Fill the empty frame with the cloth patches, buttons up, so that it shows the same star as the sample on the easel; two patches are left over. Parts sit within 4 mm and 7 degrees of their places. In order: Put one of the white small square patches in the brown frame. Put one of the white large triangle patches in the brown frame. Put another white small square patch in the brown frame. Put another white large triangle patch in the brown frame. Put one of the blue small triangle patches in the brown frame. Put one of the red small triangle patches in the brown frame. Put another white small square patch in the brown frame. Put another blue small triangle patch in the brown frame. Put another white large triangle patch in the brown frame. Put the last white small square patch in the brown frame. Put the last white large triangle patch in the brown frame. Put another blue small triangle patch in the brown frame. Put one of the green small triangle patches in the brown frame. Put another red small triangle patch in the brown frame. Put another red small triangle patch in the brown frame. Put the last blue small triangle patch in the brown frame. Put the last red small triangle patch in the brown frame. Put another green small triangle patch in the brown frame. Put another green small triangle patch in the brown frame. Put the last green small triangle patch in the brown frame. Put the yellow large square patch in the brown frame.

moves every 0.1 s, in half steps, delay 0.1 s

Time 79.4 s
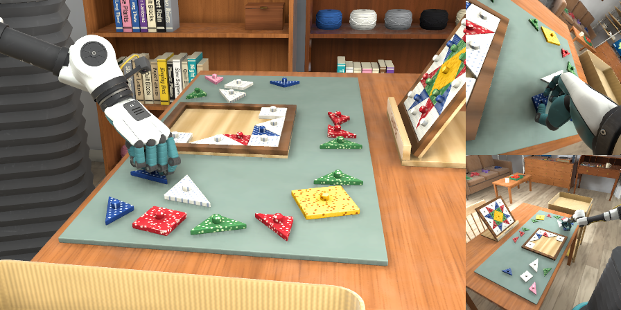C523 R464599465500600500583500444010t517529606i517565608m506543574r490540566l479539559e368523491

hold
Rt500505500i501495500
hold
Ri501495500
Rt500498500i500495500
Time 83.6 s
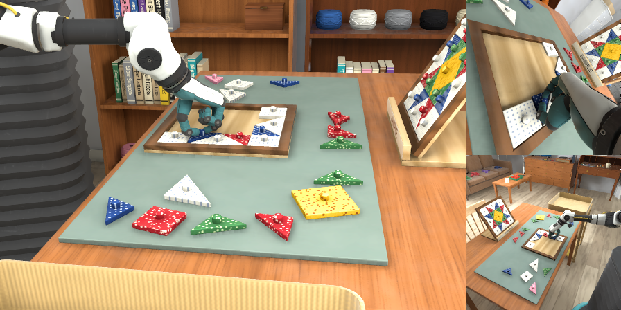C523 R483597505500600500585500553003t518533606i518558608m506545564r490543557l478541552e386534503

R495498493
R495498497
hold
R497498501
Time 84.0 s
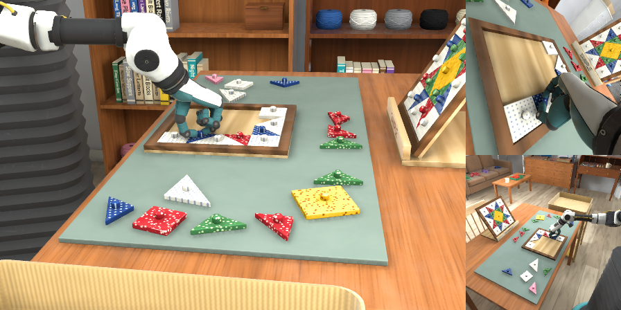C523 R482597504500600500585500553003t518533606i518558608m506545564r490543557l478541552e386534503

hold
Ri501496498
Rt500501500i500499499
Rt500499500i500501500
Rt500496501i499503500
Rt500494501i500505500
Rt500495500i499507500m500499505r500500503l500500502
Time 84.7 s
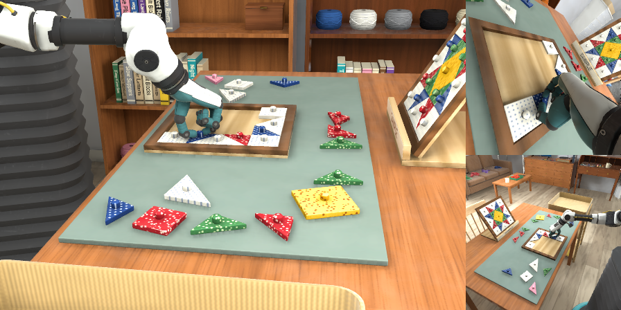C523 R482598504500600500585500553006t518531607i518560608m506545564r490543557l478541552e385533503

Rt500499500i499507500m500500506r500500504l500499503
Rm500500506r500499504
R499494502i499503500m500500506r499500503l501497504
R499484502r500498504l501498503
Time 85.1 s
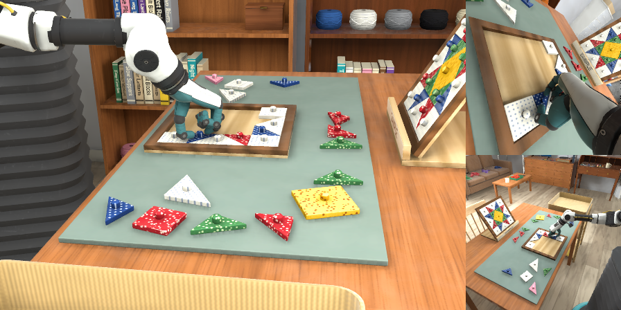C523 R482598504500600500585500553012t518529607i517567608m506544570r490542561l478540555e385533502

R500472500501502498500t500500499i500499500l501499503
R497460483501508498500i500497500r500499503
R497454461500518500500l500500502
R496468433500530500500
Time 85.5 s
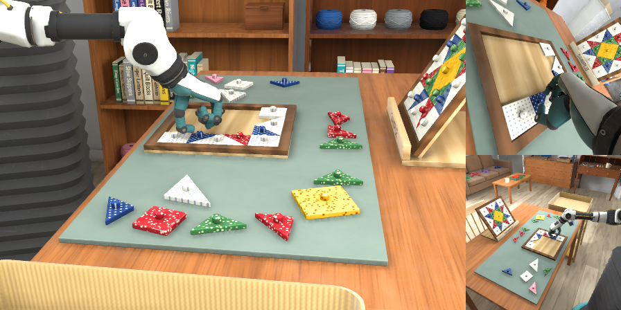C523 R482592502500600500587500550011t518529606i517566608m506544574r490540565l479539558e383528497

R495486412500540500500i500499500l500500501
R492496391500550500500m500500501
R495496381500556500500
R493496376498558499500
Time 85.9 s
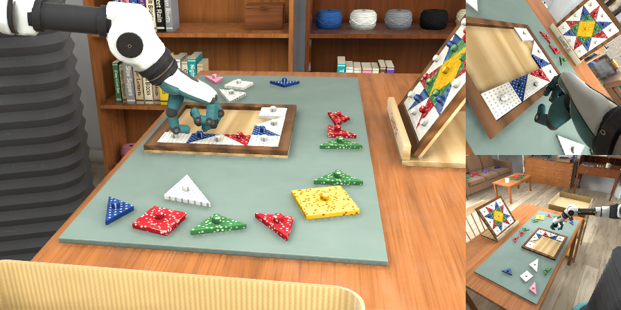C523 R481589485500600500597500526011t518529606i517565608m506544574r490541566l479539559e382523493

R493496376498558499500
R494494387498552499500
R496496402498546499500
R496502424497536501500
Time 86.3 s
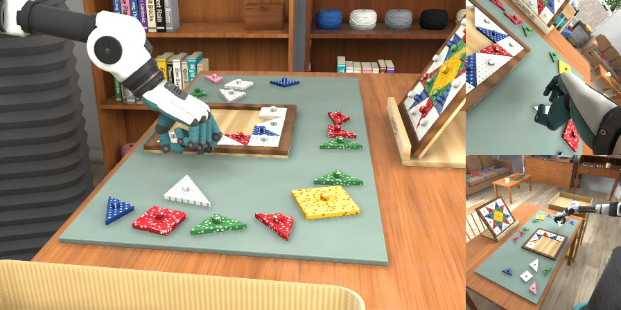C523 R480589457501600501598500482011t518529606i517565608m506543574r490541566l479539559e385521492

R496508446499526502500
R496506476499514502500
R498500495
hold
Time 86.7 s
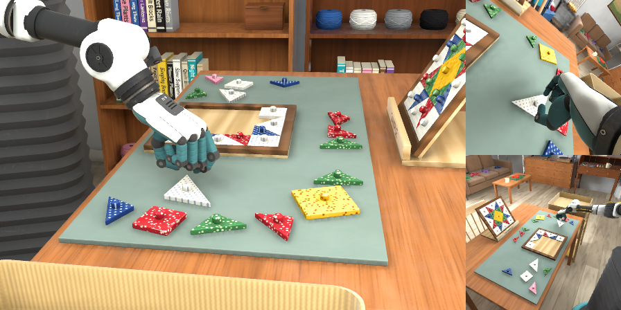C523 R480591447500600501594501467011t518529606i517565608m506543574r490541566l479539559e390522495

R498496504498500499500
hold
hold
hold
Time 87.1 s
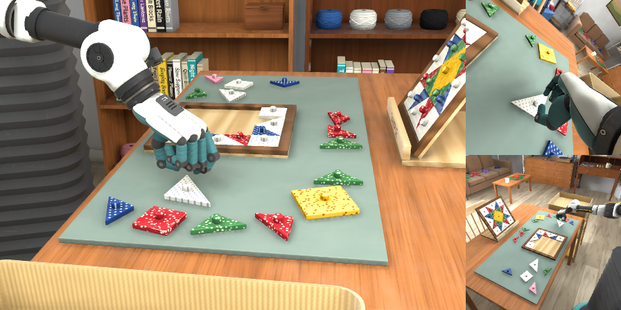C523 R480591447500600500594500466011t518529606i517565608m506543574r490541566l479539559e390523495

hold
hold
R497494505
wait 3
R499520502
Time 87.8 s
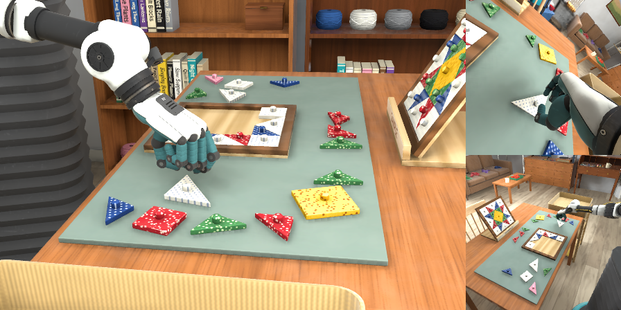C523 R480591447500600500594500467011t518529606i517565608m506543574r490541566l479539559e389523495

R499542502
R500542504
R498524504
R498508504
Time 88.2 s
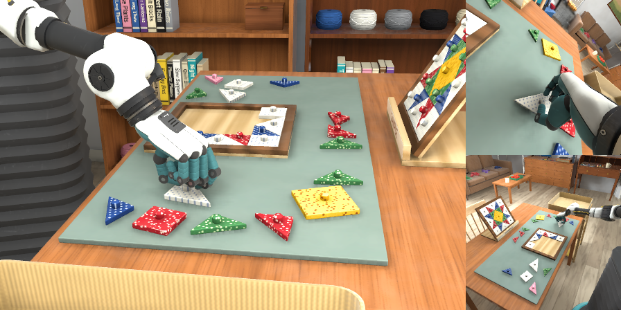C523 R480599447500600500594500467011t518529606i517565608m506543574r490541566l479539559e395526500

hold
hold
Rt500505500i501495500
hold
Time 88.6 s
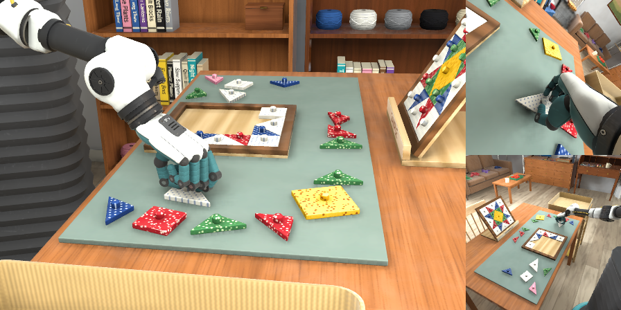C523 R480599447500600500594500467010t518529606i518564608m506543574r490541566l479539559e396526500

hold
Rt500498500i500495500
R496496503
Ri500495500
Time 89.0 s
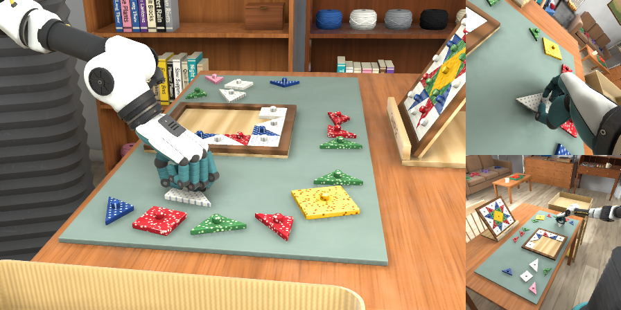C523 R480599447500600500594500467006t518530606i518558608m506544574r490541566l479539559e395526500

Ri500500501
Rt500503499i500499499m500500499
Rt500504498i500498498m500500497r500500497l501501498
hold
R498494504t500503499i500496499m500500497r500500497l501500497
